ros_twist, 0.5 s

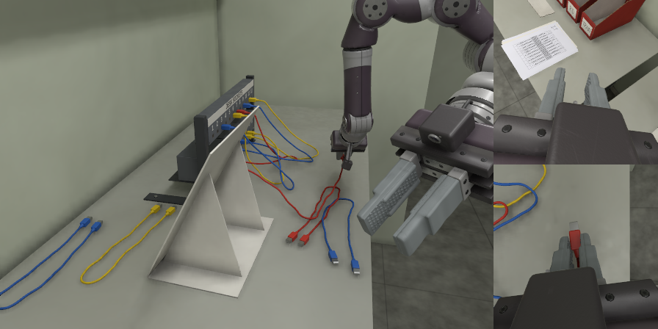R 373 -314 82, 14 -68 -72, -98 -20 1, 14. L 319 526 364, 55 64 -53, 76 -65 -1, 29. Base. Camera 364 848 563, 24 -88 -41, -97 -26 -1

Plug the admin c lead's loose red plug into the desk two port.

right_twist: {linear: {x: 0.000, y: 0.000, z: 0.011}, angular: {x: 0.00, y: 0.00, z: 0.00}}
right_gripper: {position: 0.000}
left_twist: {linear: {x: -0.001, y: 0.001, z: 0.000}, angular: {x: 0.00, y: 0.00, z: 0.00}}
left_gripper: {position: 0.029}
cmd_vel: {linear: {x: 0.001, y: 0.000}, angular: {z: 0.000}}
